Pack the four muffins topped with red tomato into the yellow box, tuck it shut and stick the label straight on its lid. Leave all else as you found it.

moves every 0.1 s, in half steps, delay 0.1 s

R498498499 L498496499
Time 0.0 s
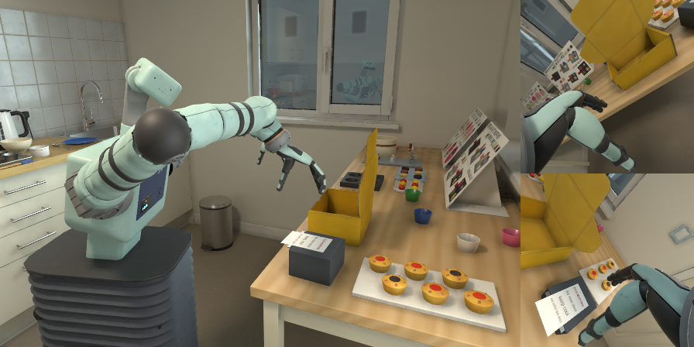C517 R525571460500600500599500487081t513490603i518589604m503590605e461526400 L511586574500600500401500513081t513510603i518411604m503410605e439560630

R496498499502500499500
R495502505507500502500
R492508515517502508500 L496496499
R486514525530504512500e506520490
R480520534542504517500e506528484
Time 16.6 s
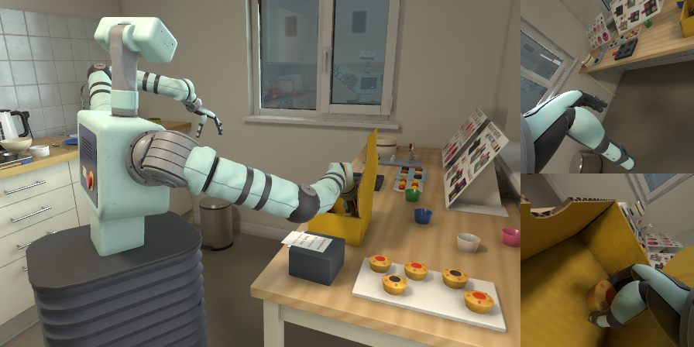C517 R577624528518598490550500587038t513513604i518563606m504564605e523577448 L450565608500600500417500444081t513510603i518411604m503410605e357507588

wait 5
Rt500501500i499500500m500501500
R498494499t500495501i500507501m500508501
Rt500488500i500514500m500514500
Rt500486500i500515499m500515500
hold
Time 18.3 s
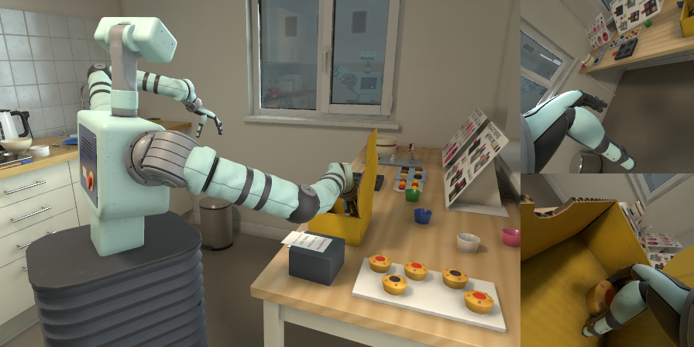C517 R577624528518598490550500587071t512497605i518581605m503581605e523577448 L450565608500600500417500444081t513510603i518411604m503410605e358507588

R499492498
R499492498
R499480496
R497458497
R498434499
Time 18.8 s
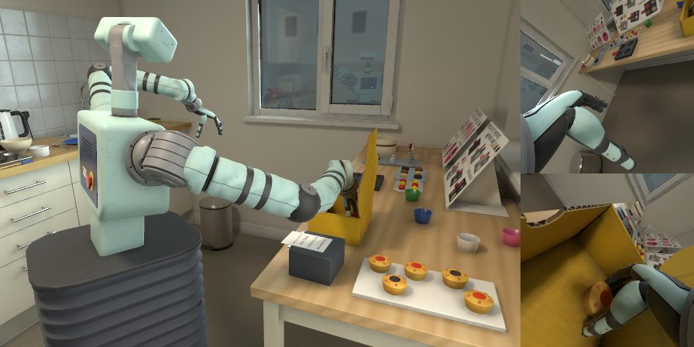C517 R577620528518598490550500587070t512497605i518581605m503581605e523576447 L450565608500600500417500444081t513510603i518411604m503410605e358507588

R499412498
R492404488
R484410471501500502500
R471436448501500504500
R459468424504500507500
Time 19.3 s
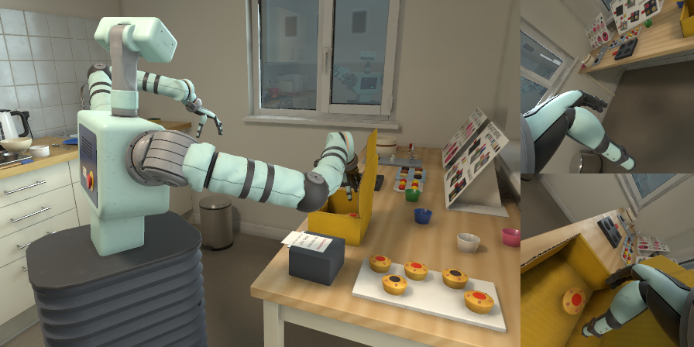C517 R575598524518598491550499587070t513497605i518581605m503581605e527568443 L450565608500600500417500444081t513510603i518411604m503410605e358507588

R452490409505500509500
R449496406503500510500
R448498408503500510500
R448500408503500510500
R448500408503500510500
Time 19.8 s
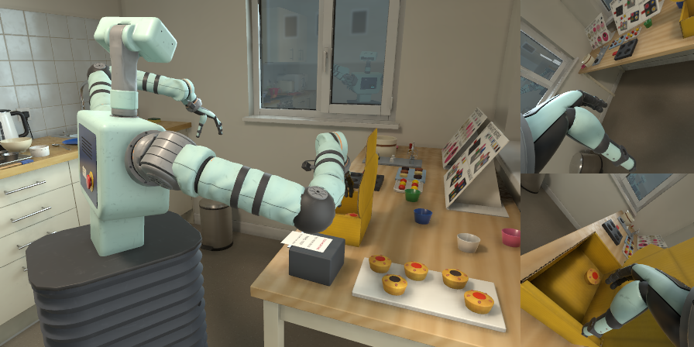C517 R561596501512599495550499587070t513497605i518581605m503581605e526567416 L450565608500600500417500444081t513510603i518411604m503410605e358507588

R448498408503500510500
R448498408503500510500
R450500408503500512500
R461502405503500512500
R483502401503500510500
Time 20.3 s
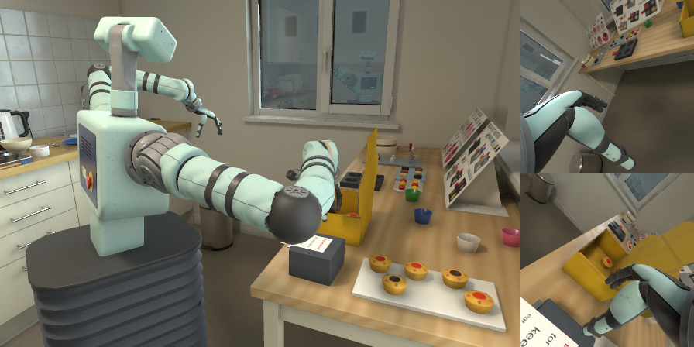C517 R547596476504600499550499587070t513497605i518581605m503581605e514558388 L450565608500600500417500444081t513510603i518411604m503410605e358507588

R514502409502500506500e449440443
R552504424501500504500
R577512441
R588520459
R588532474
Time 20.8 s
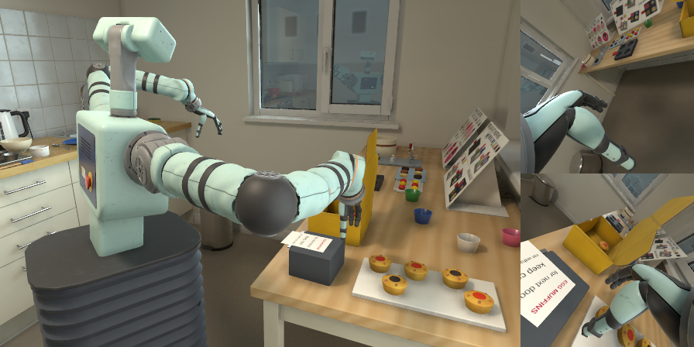C517 R558598455500600501550500587070t513497605i518581605m503581605e504547375 L450565608500600500417500444081t513510603i518411604m503410605e358506588

R580548490
R563554503
R541548512
R522532511
R508512506
